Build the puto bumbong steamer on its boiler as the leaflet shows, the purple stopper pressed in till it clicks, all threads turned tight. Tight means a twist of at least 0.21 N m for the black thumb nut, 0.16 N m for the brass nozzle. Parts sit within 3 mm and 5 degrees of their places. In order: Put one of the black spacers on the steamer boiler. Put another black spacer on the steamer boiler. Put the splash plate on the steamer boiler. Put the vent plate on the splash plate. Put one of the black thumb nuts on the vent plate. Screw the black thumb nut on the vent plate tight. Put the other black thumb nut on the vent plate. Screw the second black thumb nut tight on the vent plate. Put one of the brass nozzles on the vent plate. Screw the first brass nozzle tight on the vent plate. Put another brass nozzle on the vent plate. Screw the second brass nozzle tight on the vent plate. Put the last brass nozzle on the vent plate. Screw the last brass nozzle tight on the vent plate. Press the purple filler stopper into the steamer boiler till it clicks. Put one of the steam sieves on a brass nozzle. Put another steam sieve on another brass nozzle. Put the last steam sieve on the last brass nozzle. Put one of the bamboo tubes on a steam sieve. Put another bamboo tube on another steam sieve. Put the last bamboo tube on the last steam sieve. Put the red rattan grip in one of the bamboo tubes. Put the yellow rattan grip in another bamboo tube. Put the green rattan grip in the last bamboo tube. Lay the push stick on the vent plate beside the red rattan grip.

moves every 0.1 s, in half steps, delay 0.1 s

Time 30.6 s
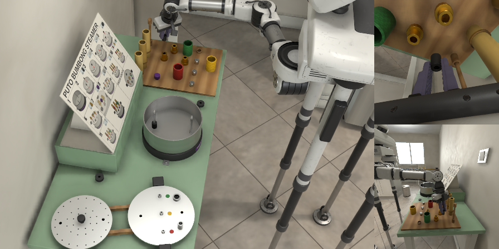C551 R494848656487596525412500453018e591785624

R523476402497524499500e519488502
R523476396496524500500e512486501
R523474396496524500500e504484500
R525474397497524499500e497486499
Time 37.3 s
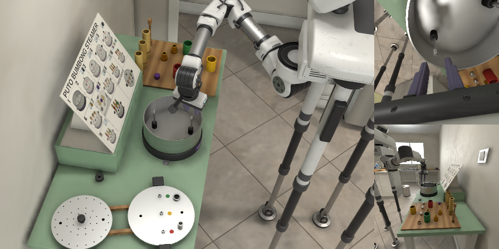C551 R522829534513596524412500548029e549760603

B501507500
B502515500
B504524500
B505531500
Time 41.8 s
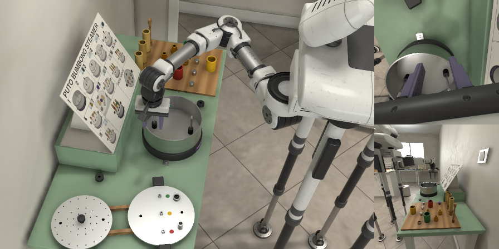C551 R484829509500600500400500509045e542774574

R438518419499494503500
R438518419498492501500
R437518420500492500500
R437518420501494502500
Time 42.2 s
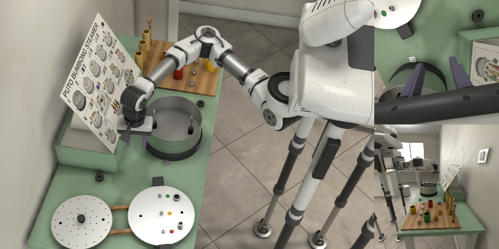C551 R470833492500600500400500504045e525776560

R437518420499494503500
R438518419499494503500
R437518420501492502500
R437518420500492500500
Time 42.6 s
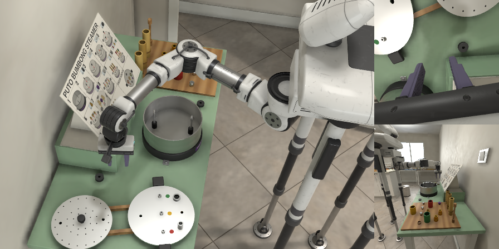C551 R457837474500600500400500499045e512778542

R437518420498494501500
R437518420499494503500
R436518418499492503500
R436518418499492503500
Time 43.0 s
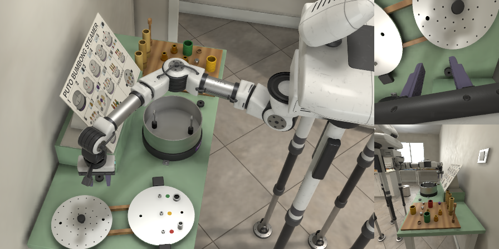C551 R443841456500600500400500494045e503781521

R438518421501494502500
R447522432501494502500
R458526445
R472526469499498503500
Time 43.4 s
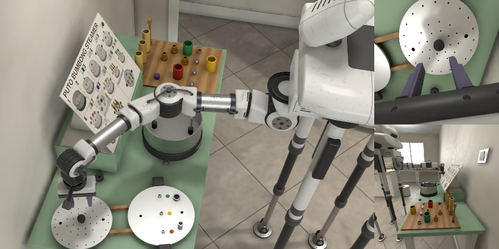C551 R431845440500600500401500489045e501784496

R486524489
R496516500
hold
hold
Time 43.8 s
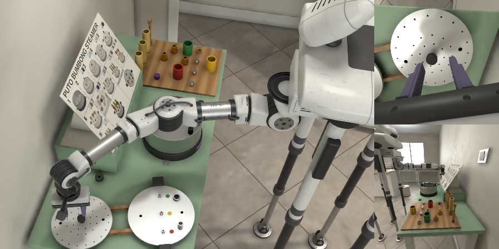C551 R429849438499600500401499489045e501786493

R498500501
hold
R500500500
hold
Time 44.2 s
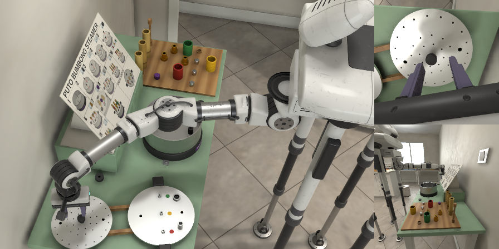C551 R429849438499600500401499489045e501786493

hold
R508520507499500498500
R515540513
R515550513
R511548508500498500500
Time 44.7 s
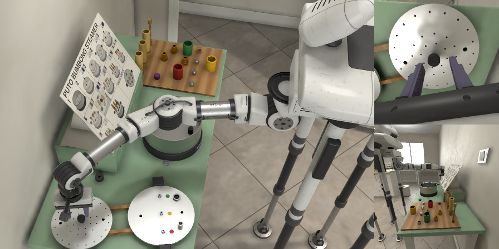C551 R431856440500600500401500489045e501789497

R506540504
R503530501
R500518500
hold
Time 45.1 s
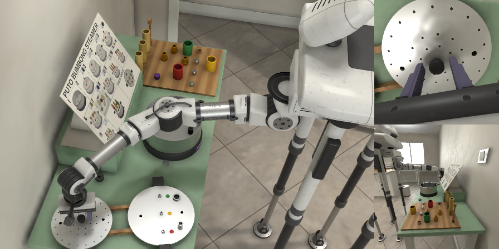C551 R432863440500600500401500488045e501793498

R500500500
R500500500500500500460
R500500500500500500460
R500500500500500500460
hold
R500500500500500500462
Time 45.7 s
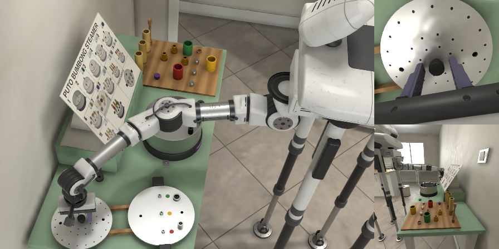C551 R432863440500600500401500488030e501793498

hold
hold
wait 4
R504478503
R510458506
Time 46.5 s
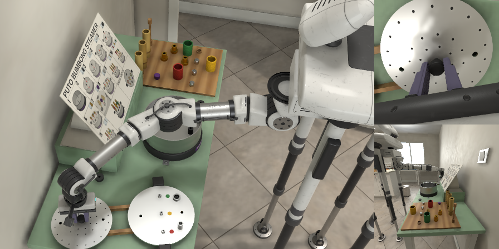C551 R432863440500600500401500488025e501792499

R528448516500502500500
R547452528500504500500
R563454538500506500500
R573456545499506498500
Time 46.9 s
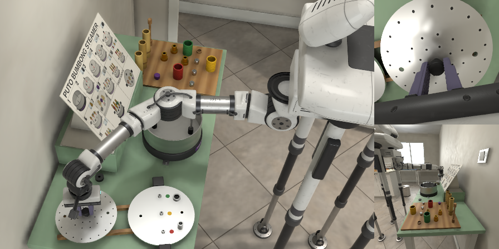C551 R439853444499600500401499490025e502786513

R575454548499506498500e520482592
R574452551499506498500
R571450555501506497500
R569448555501506497500
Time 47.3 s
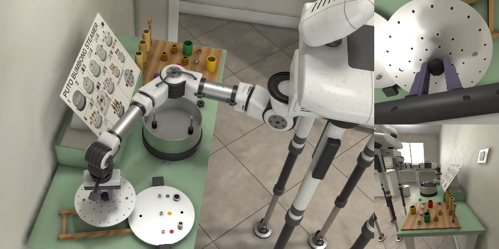C551 R455844455499600499400499494025e507781532

R568454558499506498500
R566460563500506500500
R568468567500506500500
R565474571500506500500
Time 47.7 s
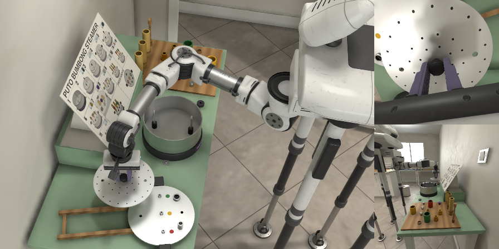C551 R469835468499600500400499499025e516776549

R563478574499506498500
R562482577501508497500
R557484581501508497500
R553486583500506500500
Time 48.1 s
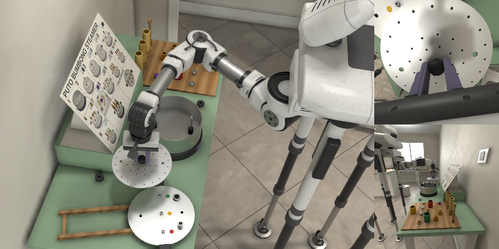C551 R483831484500600500400500504025e530774565

R550484585500506500500
R547484588500508500500
R542486591499506498500e589506555
R537488591499506498500e591510549
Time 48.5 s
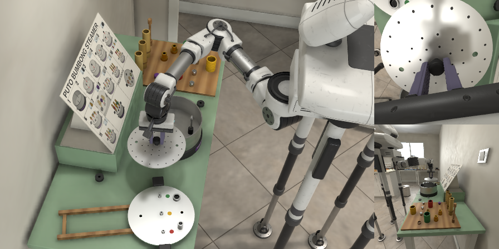C551 R494828502499600500400499509025e549774578

R534488593500506500500
R529488593500508500500
R527490589502506499500
R524492582502506499500
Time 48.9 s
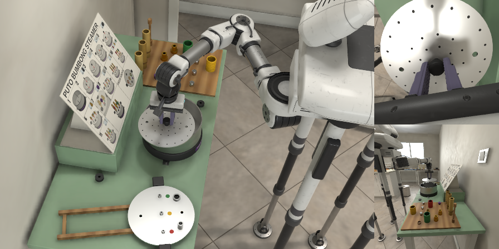C551 R501826522500600499401500513025e568775586

R517498567
R514506551500504500500
R509516531
R504518513
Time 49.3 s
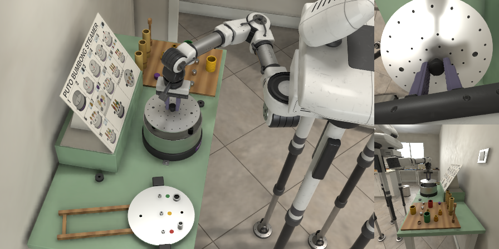C551 R505827536500600500401500517025e579777588

R501512502
hold
hold
hold
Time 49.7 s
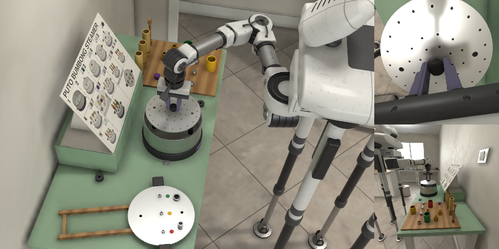C551 R505829537500600500401500516025e579778588

hold
R500504500501500502500
R500510500
R500512500
R500510500
R500510500
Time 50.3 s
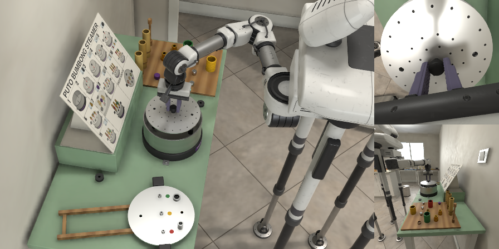C551 R505832537499600500401499516025e579779588

R500510500
R500510500
R500508500
R500504500
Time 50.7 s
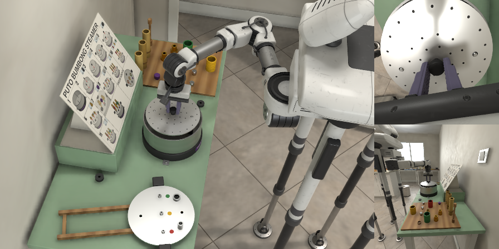C551 R505834537499600500401499516025e579780588

hold
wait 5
R501498502
hold
hold
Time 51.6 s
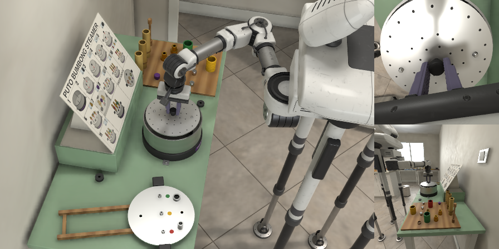C551 R505835537499600500401499516025e580780589

hold
R502512499
R502528499
R500538500498500501500
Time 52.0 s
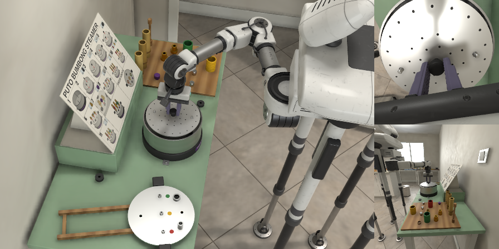C551 R505838537499600500401499516025e580782589

R500540500
R500538500
R500536500e496526497
R499530498
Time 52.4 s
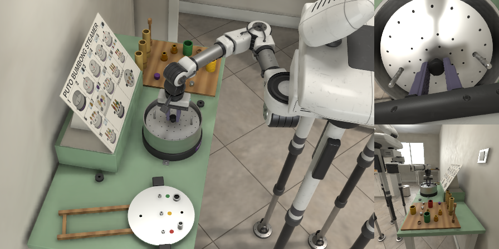C551 R505847537499600500401499516025e580787589

R500522500500500500519
R500510500
hold
hold
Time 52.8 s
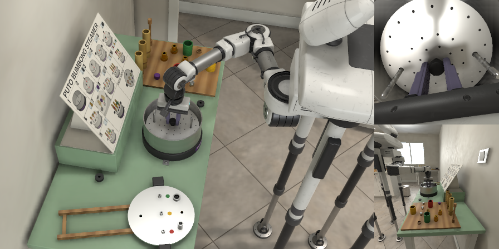C551 R505850537499600500401499516039e580789588

hold
hold
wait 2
R500476500
R500450500
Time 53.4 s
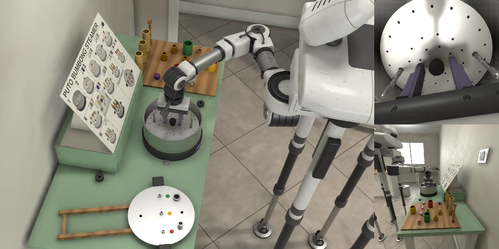C551 R505848537499600500401499516044e580788589

R502430499
R502426499
R500434491
R498452477501498497486
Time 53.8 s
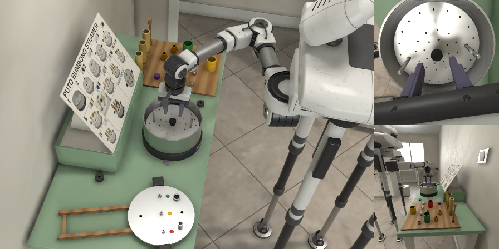C551 R505833536499600500401499517044e579780589

R495480449501494497500
R492504424500492500500
R490520407500492500500
R491522398500492500500
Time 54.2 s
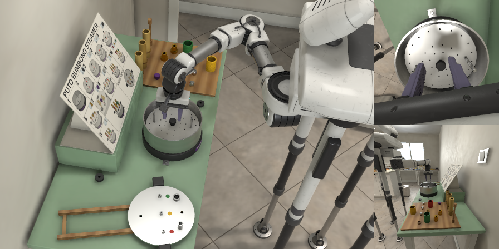C551 R503832521500600500401500512030e567778586

R489522394498492501500
R491522393498490501500e404514458
R491520393500490500500
R492518395500492500500
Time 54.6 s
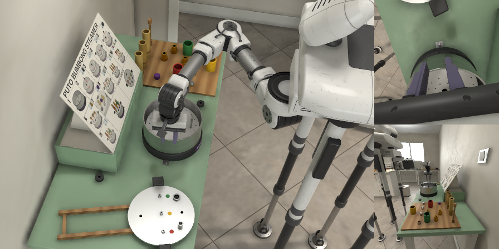C551 R501837498500600500400500505030e546779577

R490516396498492501500
R491514393498490501500
R489514394500490500500
R489516394500492500500
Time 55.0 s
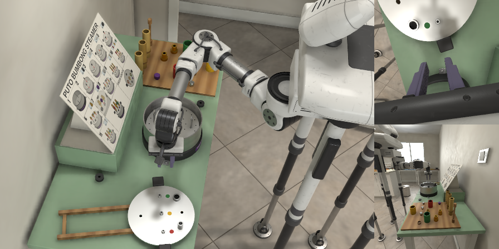C551 R499840475500600500400500498030e526780562

R489516394498492501500
R491516398498490501500e438516412
R492518410500492500500e449516418
R493522426500494500500e461516432
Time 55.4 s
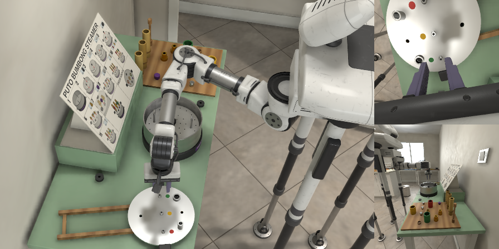C551 R497844453500600500400500492030e512782543

R496524455498496501500
R499526480
R500520496
hold
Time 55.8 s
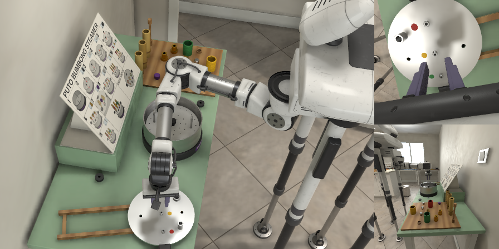C551 R496849447500600500400500490030e509785537

hold
hold
hold
R501516502
R504534505500498500500
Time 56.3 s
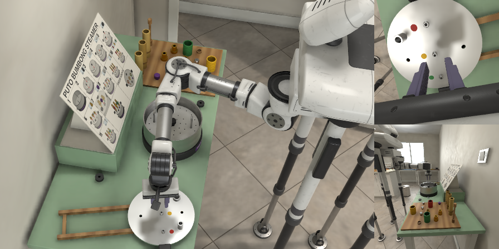C551 R496850447500600500400500490030e509786537

R505546506
R504548505500498500500
R504544503500498500500
R504538503
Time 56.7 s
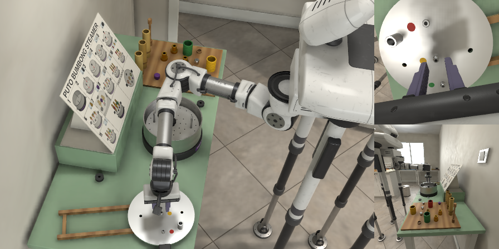C551 R497860448500600500401500489030e509790538

R503530501
R500522500
hold
R500504500
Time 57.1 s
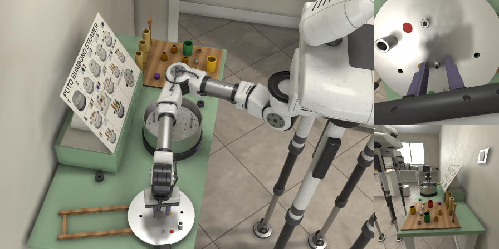C551 R497865448500600500401500489030e510793537

R500500500500500500470
hold
hold
hold
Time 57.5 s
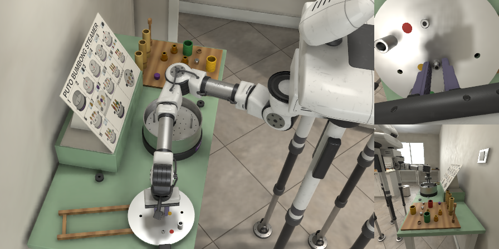C551 R497865448500600500401500489011e510793537

hold
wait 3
R501478502
R502454508
R501432524500502500500
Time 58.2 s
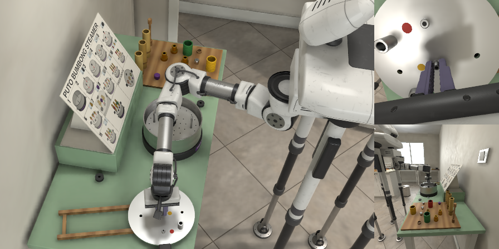C551 R497863449500600500401500489011e510790538

R501418539500504500500
R503412552500504500500
R506414557500504500500e534466557
R507422565500506500500e541470558
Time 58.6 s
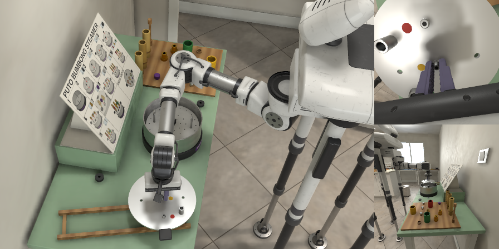C551 R498846458500600500400500491011e515782549

R506432573500508500500
R507446583500508500500
R507460592500508500500
R507474597500510500500
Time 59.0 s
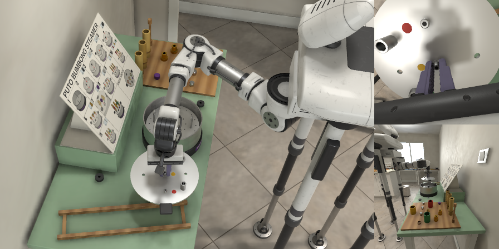C551 R500833474500600499400500496011e528777563

R507482597502510499500
R508484598502510499500
R509484598500510500500
R509486598500510500500
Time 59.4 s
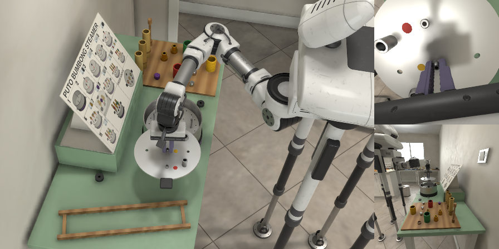C551 R501830496500600500400500503011e547777577

R508486598500510500500
R508486598500510500500
R509488598502508499500
R509488591503508501500
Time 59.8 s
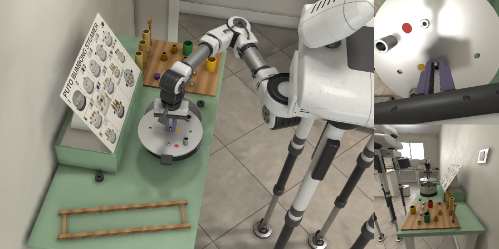C551 R503828517500600499401500510011e566777585

R505490584501510502500
R505496571500508500500
R506504553500504500500
R501512530500502500500
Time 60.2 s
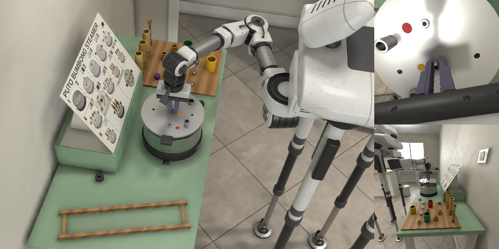C551 R505828534500600500401500515011e578779588

R500516513500502500500
R502510504
R502500499
hold
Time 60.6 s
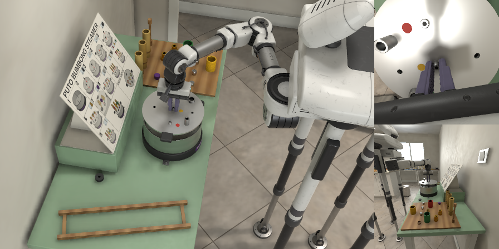C551 R505831537500600500401500517011e580781588

hold
hold
R500502500
R500508500
R500510500
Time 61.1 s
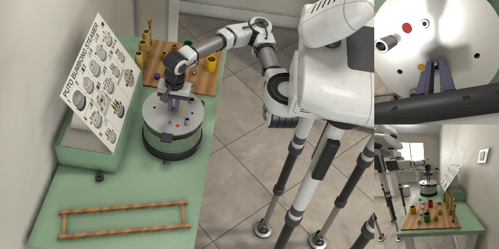C551 R505832537500600500401500517011e579781588

R500510500
R502510499
R502508499
R500508500
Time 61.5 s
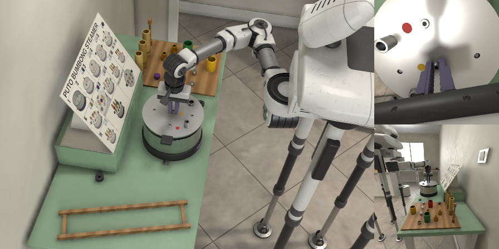C551 R505835537500600500401500517011e580783589

R500508500
hold
hold
hold
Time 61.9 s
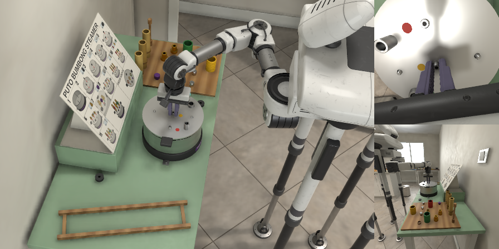C551 R505837537500600500401500517011e580783589

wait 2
R500506500
R500518500500500500519
R500514500
hold
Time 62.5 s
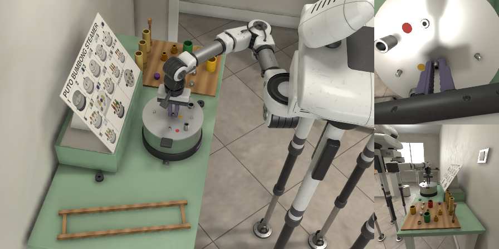C551 R505839537499600500401500517011e579785589

hold
hold
hold
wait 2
R500478500
